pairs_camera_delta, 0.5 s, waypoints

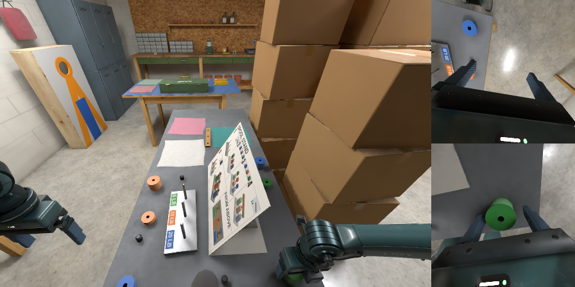R 229 373 476, 0 81 59, 100 -5 7, 83. L -388 231 394, 0 81 58, -100 3 -4, 110. Base. Head -3 35. Camera 1411, 0 -81 -58

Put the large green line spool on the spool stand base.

R: position x=+0 y=+0 z=+0 grip=-10 | L: position x=+0 y=+0 z=+0 | base forward=+0 left=+0 turn_left=+0.0
